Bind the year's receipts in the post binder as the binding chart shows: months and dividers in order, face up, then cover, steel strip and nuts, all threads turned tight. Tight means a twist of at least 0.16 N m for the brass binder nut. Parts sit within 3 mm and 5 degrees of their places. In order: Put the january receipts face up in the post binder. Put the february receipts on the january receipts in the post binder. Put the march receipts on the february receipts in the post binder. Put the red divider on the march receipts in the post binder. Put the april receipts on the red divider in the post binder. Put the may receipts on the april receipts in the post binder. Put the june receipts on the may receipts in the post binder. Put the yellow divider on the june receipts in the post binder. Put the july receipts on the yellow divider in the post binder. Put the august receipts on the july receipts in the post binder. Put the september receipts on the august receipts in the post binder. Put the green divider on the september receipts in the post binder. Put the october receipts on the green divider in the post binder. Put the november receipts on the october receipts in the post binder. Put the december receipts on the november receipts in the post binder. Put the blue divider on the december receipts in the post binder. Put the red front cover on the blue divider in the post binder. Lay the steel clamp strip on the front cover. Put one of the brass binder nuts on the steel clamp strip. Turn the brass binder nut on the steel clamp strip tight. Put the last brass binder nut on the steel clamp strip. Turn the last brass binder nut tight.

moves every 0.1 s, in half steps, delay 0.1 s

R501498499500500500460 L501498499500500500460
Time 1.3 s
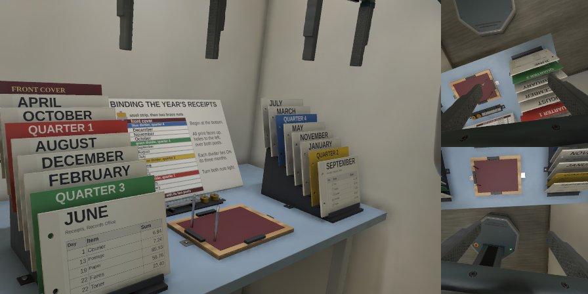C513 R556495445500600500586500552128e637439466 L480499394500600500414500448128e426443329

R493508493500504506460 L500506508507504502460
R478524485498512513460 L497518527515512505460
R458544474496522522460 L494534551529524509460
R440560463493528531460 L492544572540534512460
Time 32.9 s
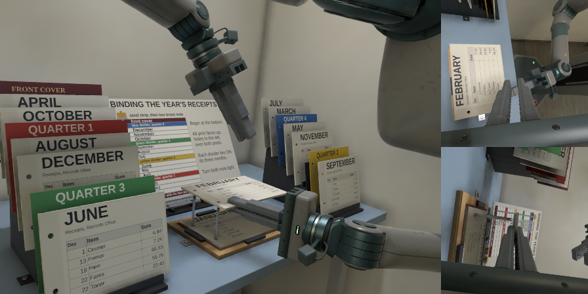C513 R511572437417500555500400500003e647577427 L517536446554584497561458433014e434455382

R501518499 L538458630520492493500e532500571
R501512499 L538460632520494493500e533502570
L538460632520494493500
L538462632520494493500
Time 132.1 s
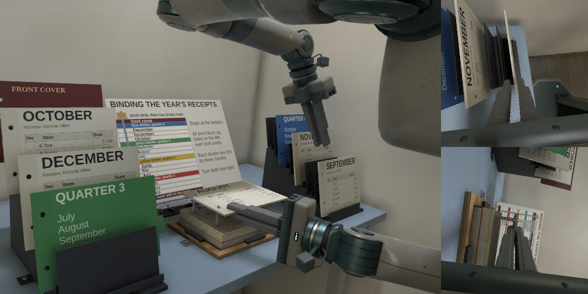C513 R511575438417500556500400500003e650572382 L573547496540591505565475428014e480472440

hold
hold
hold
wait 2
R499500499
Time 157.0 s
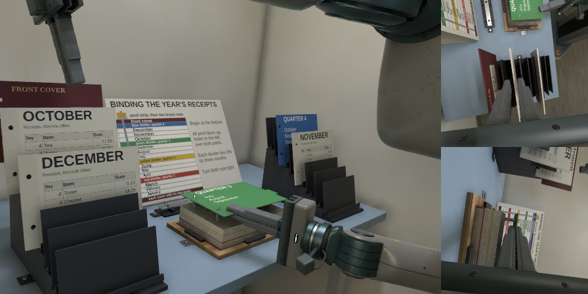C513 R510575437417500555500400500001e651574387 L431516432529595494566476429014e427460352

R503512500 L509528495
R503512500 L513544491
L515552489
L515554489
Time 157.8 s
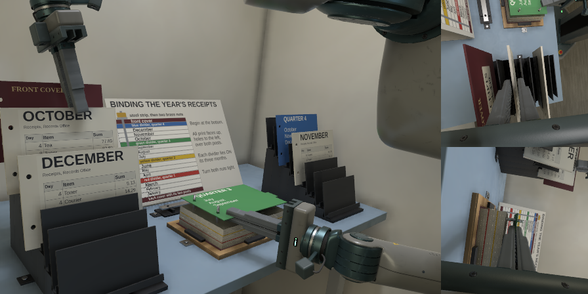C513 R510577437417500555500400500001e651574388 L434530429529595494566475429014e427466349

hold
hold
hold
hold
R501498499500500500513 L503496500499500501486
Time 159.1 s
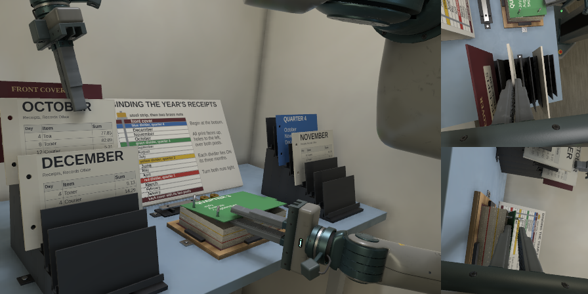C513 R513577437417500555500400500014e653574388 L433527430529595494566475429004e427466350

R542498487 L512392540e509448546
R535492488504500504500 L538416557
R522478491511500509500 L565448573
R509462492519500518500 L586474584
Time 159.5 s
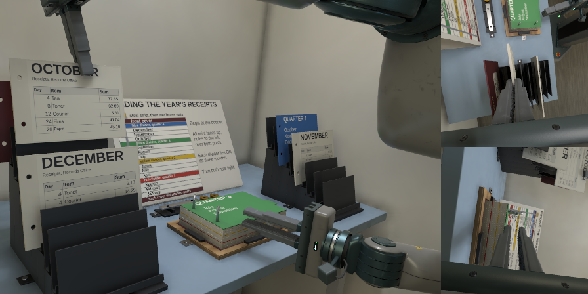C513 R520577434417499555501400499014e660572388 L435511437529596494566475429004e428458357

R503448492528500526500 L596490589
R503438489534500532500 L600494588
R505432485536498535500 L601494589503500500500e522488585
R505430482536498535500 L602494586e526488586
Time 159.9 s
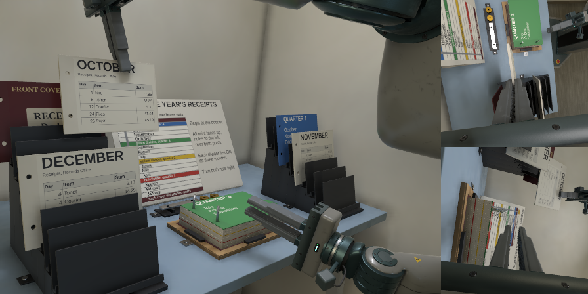C513 R520568433419478554515403483014e660575400 L451509453529596493566475429004e430455371

R505430482536498535500 L602494586e532488592
R505436485534500532500 L605502578496500496500e536498594
R505444488531500529500 L610514563489500488500e537510593
R505460490523500520500 L614530537481500482500e535526584
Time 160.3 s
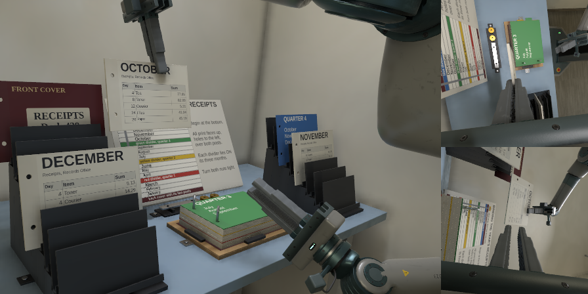C513 R521557430425453546533413464014e655577414 L468509467530595493565474429004e435453386

L611542513474500477500e531540574
R503490495 L608548495470500473500e528552564
L604552487468500470500e529556562
L603552486466500468500
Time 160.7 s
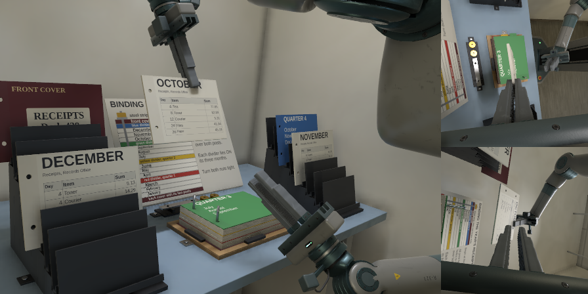C513 R521553429428445542538418458014e651577418 L487516470543588479561455434004e441459400

L604552487466500468500
L604552487466500468500
L604552487466500468500
R496494504 L597546488469500471500
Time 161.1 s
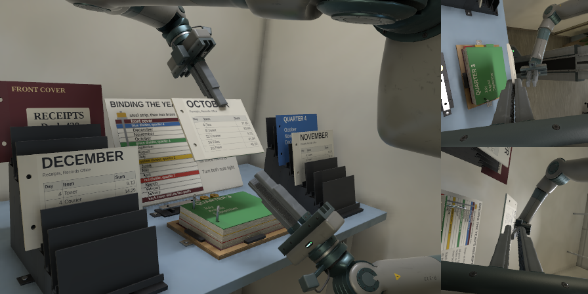C513 R521553429428445542538418458014e651577418 L504526468558572462550432446004e446470409

R484486509 L583538490473500476500
R475476514 L558526493481500482500
R469472517 L533514495
R469474517
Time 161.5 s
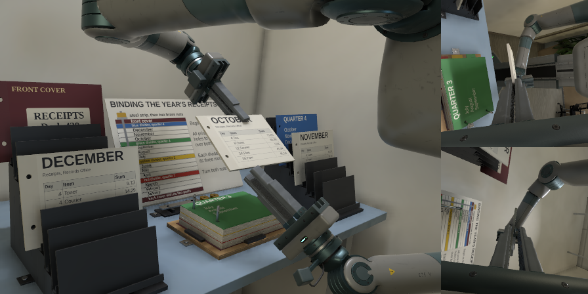C513 R518551431428445542538418458014e650577419 L517532467567557452539419457004e452482416

R475478514
R482484510 L503498497
hold
hold
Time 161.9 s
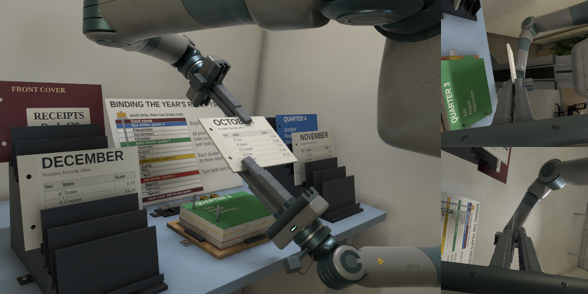C513 R514548434428445542538418458014e645578420 L518533466567557452539418457004e453483417

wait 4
L500498497
hold
hold
hold
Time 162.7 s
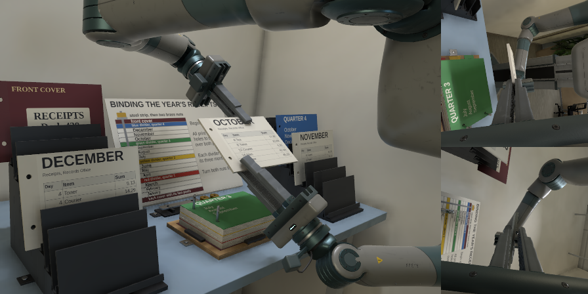C513 R514548434428445542538418458014e645578420 L518533466567557452539418457004e453483416

hold
R501498499501500501486
hold
hold
hold
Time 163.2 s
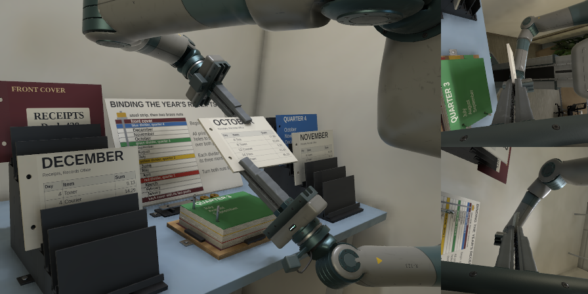C513 R514548434428444542539418458003e645578420 L518533466567556452539418458004e453483416

R501498499500500500500
hold
hold
L501498499500500500510
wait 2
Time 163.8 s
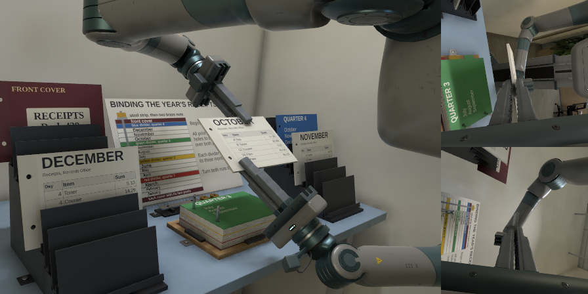C513 R513548434428445542539418458003e645578420 L517533466567556452539418458014e453483416

hold
L499496501
L483478520
L468462537
Re495500515 L471464534
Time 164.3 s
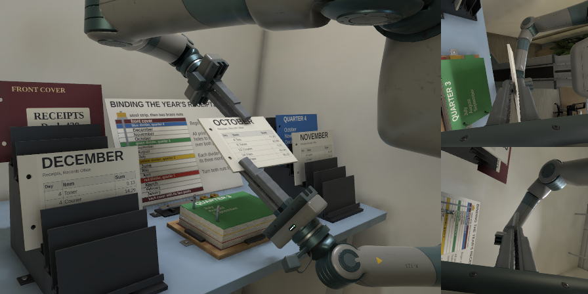C513 R513548434428445542538418458003e645578420 L515530469567556452538418458014e454482418

Re491498532 L485478519
Re489498545
R500506500496500496500 L494490505501500501500
R499518501488500489500 L485486513503498503500
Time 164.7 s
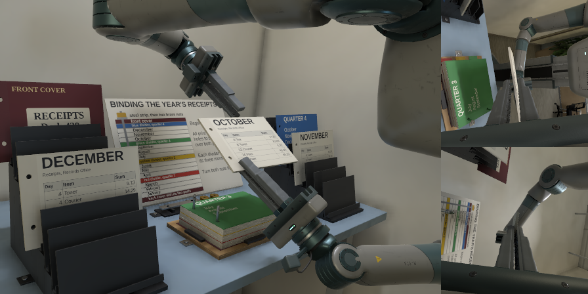C513 R513548434428445543538418458003e644578423 L513528472567556452538418458014e456481420

R496532504480500480500 L487492498512496508500
R494546508472500474500 L498506467526494514500
R493554507469500471500 L508522431534492517500e418476399
R493558507468500470500 L512530406539490519500
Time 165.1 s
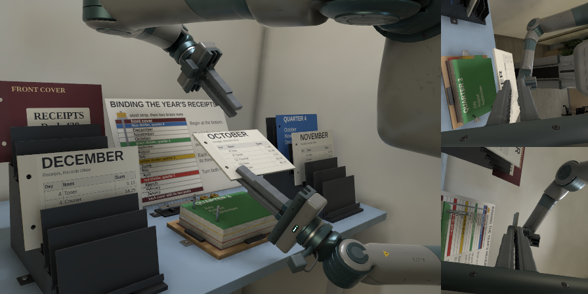C513 R512554436423459549528409469003e647578420 L511528470565564459544424452014e452478417

R493560507466500468500e520494420 L516536392537490518500
R494560508465500467500e513492410 L517536388537490518500
R495554507468500470500 L519536383536492516500
R498546504472500474500 L518536382534492517500
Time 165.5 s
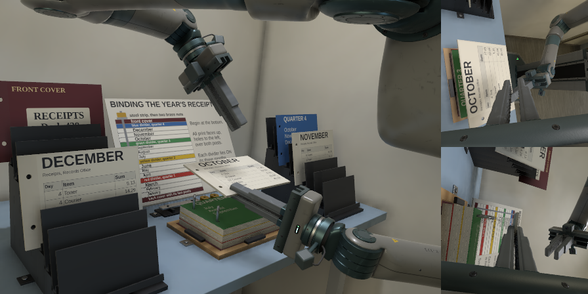C513 R511564437417485554510401489003e651577406 L513534453559578478555442439014e437475394

R500532503481500482500 L517528405528494513500
L513516443
L508504476505498503500
hold
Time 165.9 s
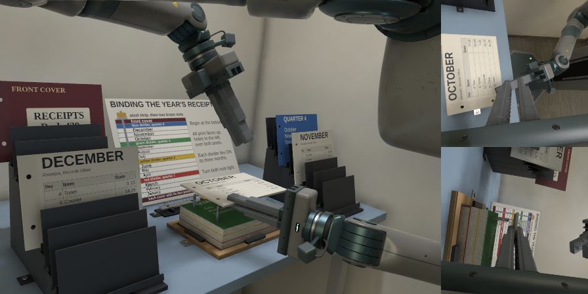C513 R510570437417500555500400500003e651576396 L515538438553584493560456434014e430474376

hold
R503498497 L503498497500500500500
L503498497
R504502496500500500500
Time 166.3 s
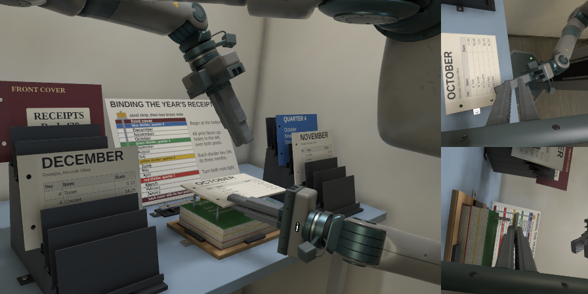C513 R510570437417500555500400500003e651576396 L515539438553585493561456434014e430474375

R507504499 L505498506
R506506500 L517494528503500500500
R506508500 L532488554507498499500
R503510500 L549482585511498501500e524490575
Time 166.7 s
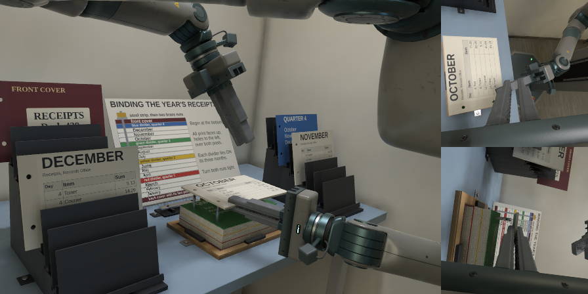C513 R511571437417500555500400500003e652576396 L517538440553584493561457434014e430474376

R503514500 L559480605514496501500e535486593
R503516500 L567478617514496501500
R503518500 L570478620516496499500
L570478623516496499500
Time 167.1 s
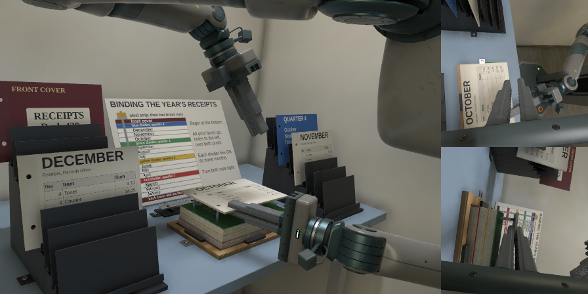C513 R511574437417500555500400500003e652576397 L526535458553585500562461432014e436473391

R501504499 L570480623516496499500
L571482624516496499500
L570486623516496499500e566494591
L570490623516494499500
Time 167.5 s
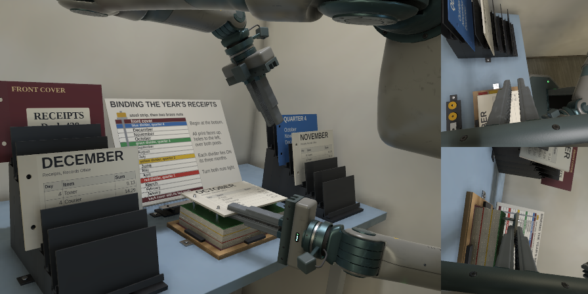C513 R511575437417500555500400500003e652576397 L539532482553584509563467430014e448472412

L568492624516494499500
L568496624514496501500
L567498620514496501500
L559500605511496501500
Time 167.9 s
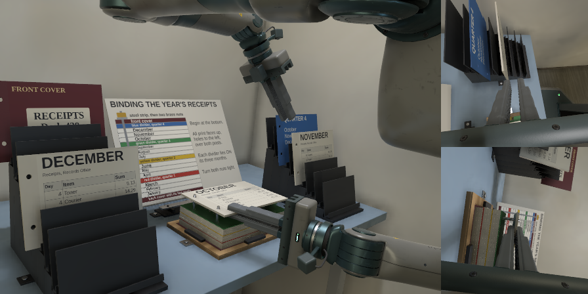C513 R511575437417500555500400500003e652576397 L549531500553583515564472429014e458472423

L548500583510496499500
L528500550
L513498523
L503498506
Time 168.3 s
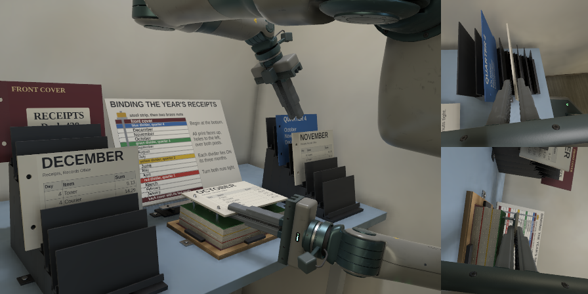C513 R511575438417500555500400501003e652576397 L557532514553582520565475429014e469474433

hold
L500498497501500501500
hold
hold
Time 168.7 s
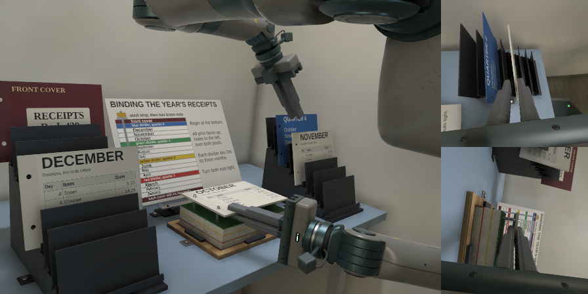C513 R511575437417500555500400500003e652576397 L557531514553582521566476429014e469473433

hold
R499498499
hold
L501498499
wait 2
R500504497 L504512496
R500510497 L508528490
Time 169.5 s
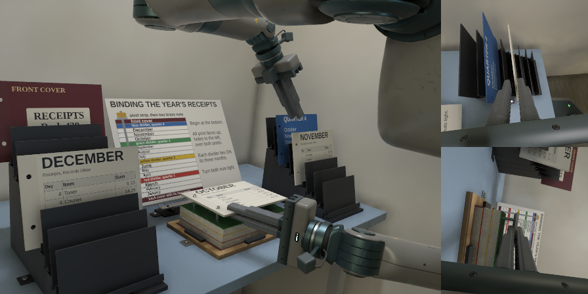C513 R511575437417500555500400500003e652576397 L557531514553582521566476428014e469473433

R501510499 L511546488
L511554485
R501500499 L512554486
L511550488
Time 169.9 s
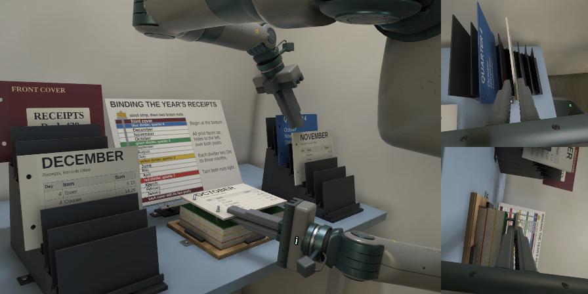C513 R511577437416500555500400500003e652576398 L558539513553582521565476428014e469477433

L509542489
L506534492
L505522493
hold
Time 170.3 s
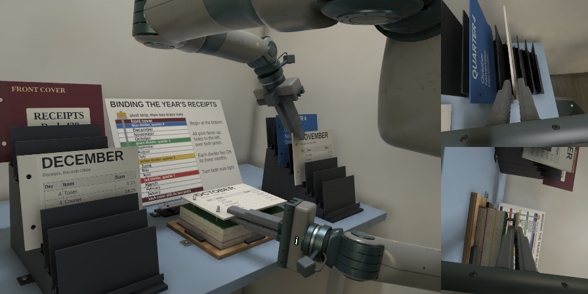C513 R511577437417500555500400500003e652576398 L560547511553582521566476428014e470482433

hold
hold
R501498499500500500510 L500496497500500500486
hold
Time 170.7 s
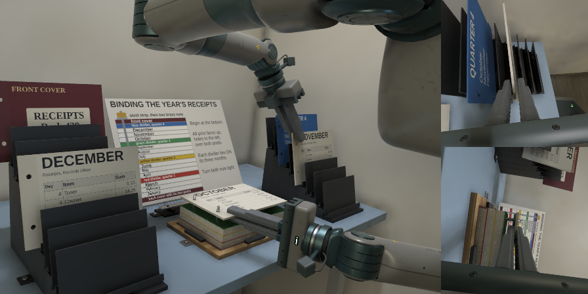C513 R511577437417500555500400500004e652576398 L560547511553582521566476428014e470483433

hold
L501498499
L501494499
R512498495 L499480501
R522498491 L494458505
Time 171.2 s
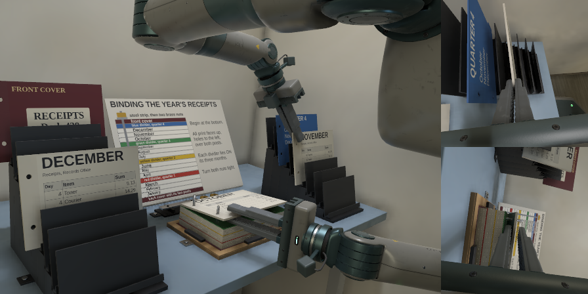C513 R511577437417501555500400501014e652576398 L560547511553582520566476429004e470483433

R533498489 L489426512
R537498488 L482402513
R539500487 L467392502e481436490
R537496488501500501500 L450400483
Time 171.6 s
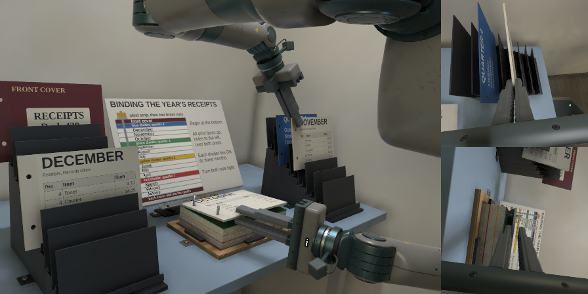C513 R516577436416501555500400501014e656575397 L557535513553583520566476429004e469477433

R526486487508500506500 L430430455
R512472489516500515500 L414462432
R503456489526500523500 L405486416
R501444489531500529500 L401494411
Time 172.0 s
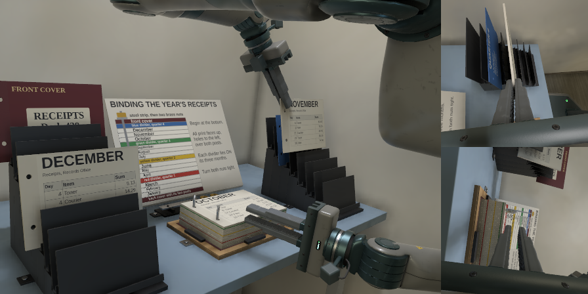C513 R520573434417491555506400493013e661574402 L543524504553582521566476429004e457469422

R502434485535500533500 L402496408
R502432482536500535500 L404496408
R504432480536500535500 L406494407
R504434483536500535500e473506545 L406496407497500497500e436504393
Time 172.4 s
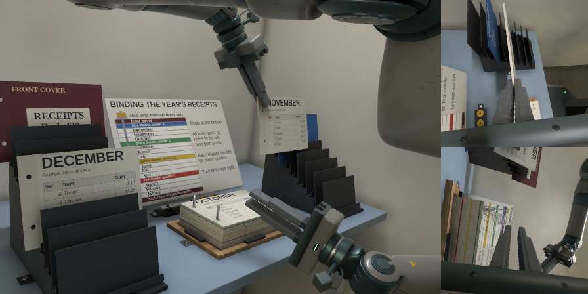C513 R520564432420468551522406476013e658576411 L528523491553582521566476429004e446470409

R504442483532500530500e459506556 L412502407492500491500
R504452486527500524500e463504552 L421508409484500485500
R503470492518500517500e474502540 L439516417476502479500
Re486502518 L453520427470502473500
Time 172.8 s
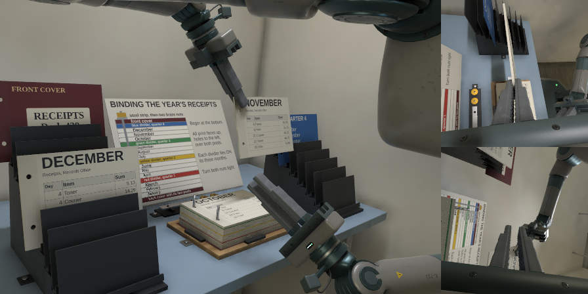C513 R521554429428447544537416459013e651577420 L513524475557580517564469430004e436471391

R503494497 L465520434468500470500
L469520436468500470500
L469520436468500470500
L469520436468500470500
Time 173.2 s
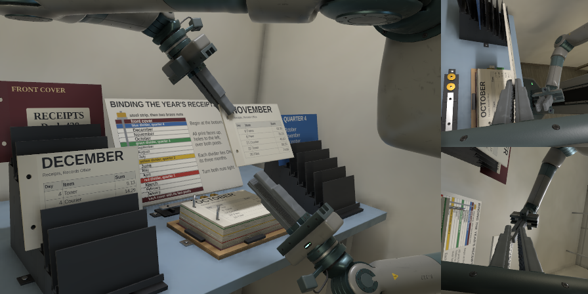C513 R521553429429444542539418458013e650577422 L506528464570571502557446438004e433478382

L471518438465500470500
R501496501 L469518439466500471500
R491490508 L473516446470500473500
R481480515 L478512458477500478500
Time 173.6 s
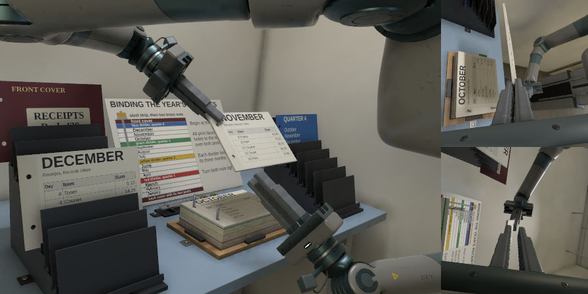C513 R520553429429444542539418458013e649577422 L500532452583555488544424453004e432487376

R472474517 L487506474485500486500
R469472520
R472474517
R481478515
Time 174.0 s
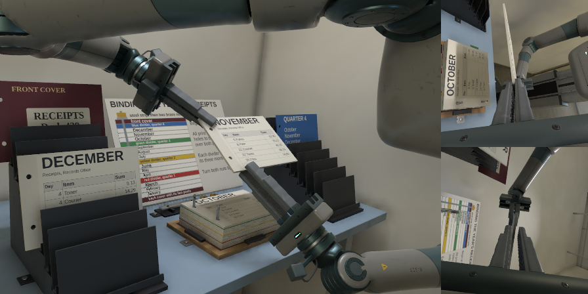C513 R515549432429444542539418457013e646578423 L498533449586549485539418458004e432490375

R490488507
R497494503
hold
hold
hold
